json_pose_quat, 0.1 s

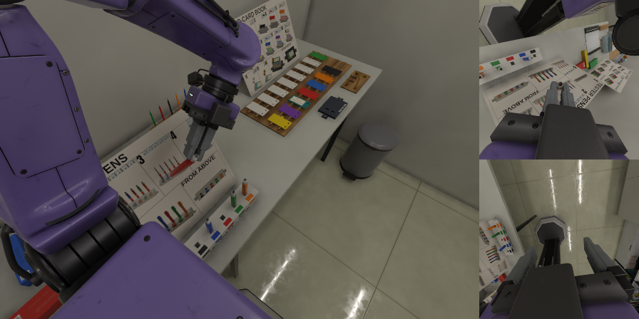R 380 -187 416, 0 0 -100, 0 -100 0, 94. L 287 289 300, -69 1 -73, -63 49 60, 11. Base. Head 36 54. Camera 109 43 673, 48 35 -81, 59 -81 0
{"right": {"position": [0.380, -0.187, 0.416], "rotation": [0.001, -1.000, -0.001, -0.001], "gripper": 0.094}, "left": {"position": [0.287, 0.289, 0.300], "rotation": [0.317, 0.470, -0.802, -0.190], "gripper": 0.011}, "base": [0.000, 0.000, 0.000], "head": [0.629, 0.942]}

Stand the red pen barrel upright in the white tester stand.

{"right": {"position": [0.380, -0.188, 0.416]}, "left": {"position": [0.292, 0.262, 0.267], "rotation": [0.334, 0.323, -0.876, -0.130], "gripper": 0.000}, "head": [0.626, 0.941]}
